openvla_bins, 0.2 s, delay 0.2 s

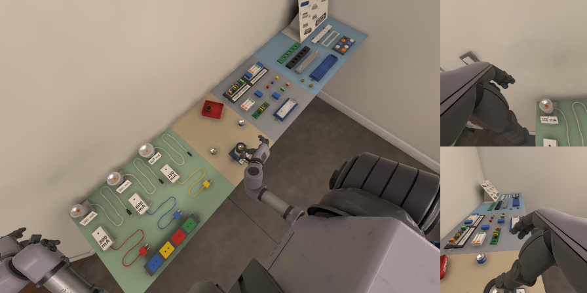R 163 -15 859, -26 -36 89, 85 -52 4, 80, tips 15 0 124, 25 94 125, 5 94 125, -11 40 66, -27 38 59. L -599 302 565, -12 22 97, 96 29 5, 96, tips 15 12 123, 26 -105 124, 5 -106 125, -16 -106 122, -40 -102 103. Base. Camera 998, 0 -36 -93

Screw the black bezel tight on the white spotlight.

done
